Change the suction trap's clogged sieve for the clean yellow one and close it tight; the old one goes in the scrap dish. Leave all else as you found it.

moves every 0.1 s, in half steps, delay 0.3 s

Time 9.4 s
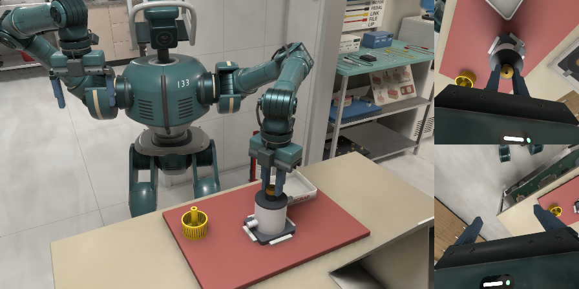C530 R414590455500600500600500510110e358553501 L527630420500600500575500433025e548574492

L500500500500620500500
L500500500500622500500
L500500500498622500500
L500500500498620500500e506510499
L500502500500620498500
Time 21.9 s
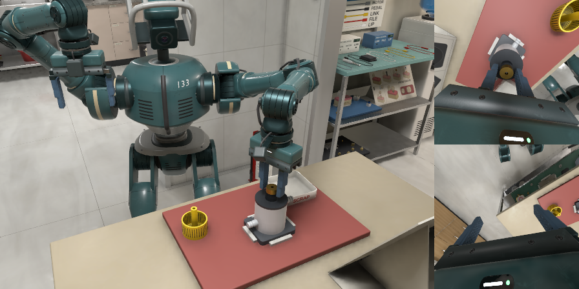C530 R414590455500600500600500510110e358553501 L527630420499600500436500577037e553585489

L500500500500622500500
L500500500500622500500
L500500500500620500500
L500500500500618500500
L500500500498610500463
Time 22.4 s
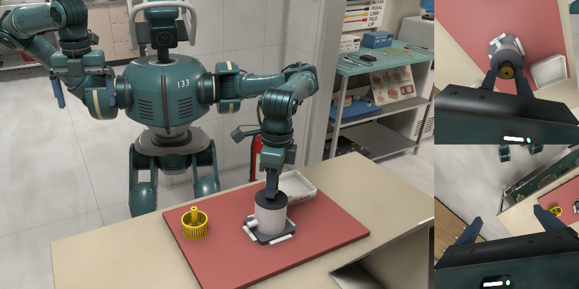C530 R414590455500600500600500510110e358553501 L527630420500600500541500591037e553587489

L500502500500570500500
L500500500500520500500
L500500500500456500500e498490501
L500500500500406500500
L500500500500384500500
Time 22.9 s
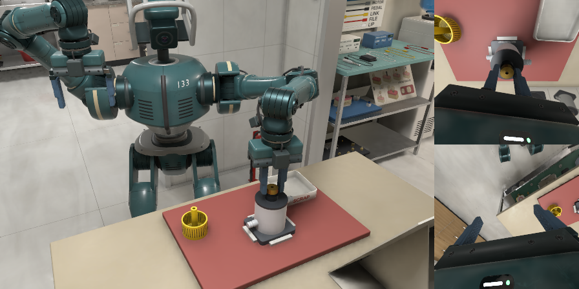C530 R414590455500600500600500510110e358553501 L527630420500600500598500519027e554590488

L500500500500380500500
L500500500500378500500
L500500500500380502500e498486501
L500500500500380502500
L500500500500378500500
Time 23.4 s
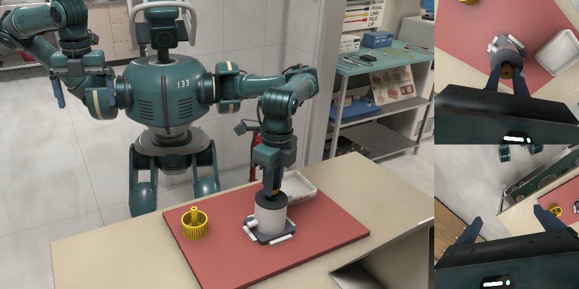C530 R414590455500600500600500510110e358553501 L527630420500600500557500582026e554588488

L500500500500378500500
L500500500500378502500
L500500500500378502500e496486501
L500500500502380500500
L500500500502380500500
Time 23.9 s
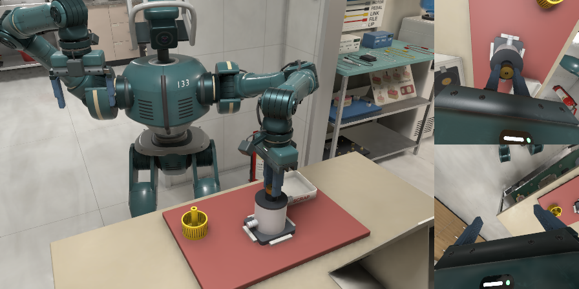C530 R414590455500600500600500510110e358553501 L527630420500600500451500587026e553585489

L500500500500380500500
L500500500500378500500
L500500500500378500500e493484504
L500500500500380500500
L500500500500380502500
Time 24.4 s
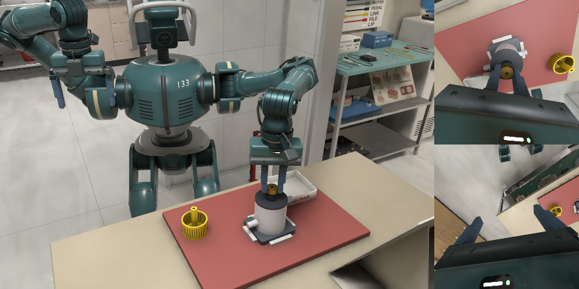C530 R414590455500600500600500510110e358553501 L527630420500600500400500493025e552582490

L500500500500378502500
L500500500500378502500
L498498500500380502500e491482502
L498498500500380502500
L500498500500378502500
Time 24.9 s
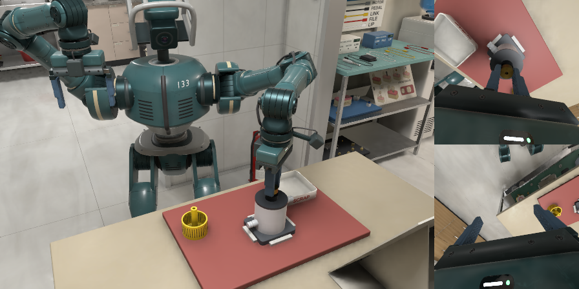C530 R414590455500600500600500510110e358553501 L527630420500600500463500407025e551579491

L500498500500388502500
L500498500500428502500
hold
hold
hold
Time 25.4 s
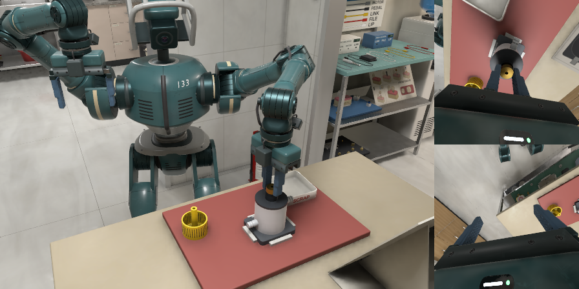C530 R414590455500600500600500510110e358553501 L527630420500600500566500425025e549575491

L500500500500550500512
L500500500500600500500e505508497
L500500500500620500500
L498500500500620500500
L500502500500620500500
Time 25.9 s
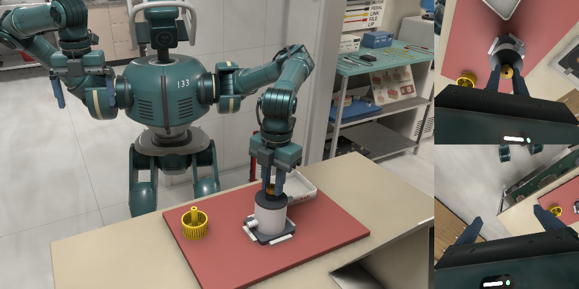C530 R414590455500600500600500510110e358553501 L527630420500600500565500424026e549575491

L500500500500620500500
L500500500500622500500
L500500500500620500500e504510499
L500502500500620500500
L500500500498622500500
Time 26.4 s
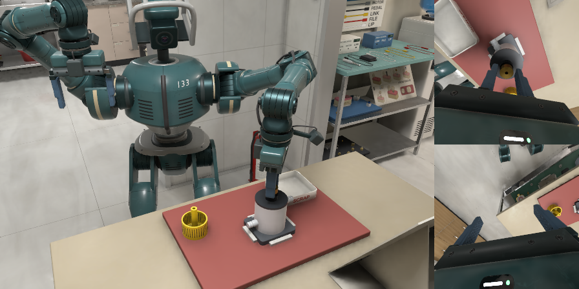C530 R414590455500600500600500510110e358553501 L527629420500600500460500409037e551579491

L500500500498622500500
L502500500500620500500
L500500500500620500500e501506496
L500502500500622498500
L498500500498622500500
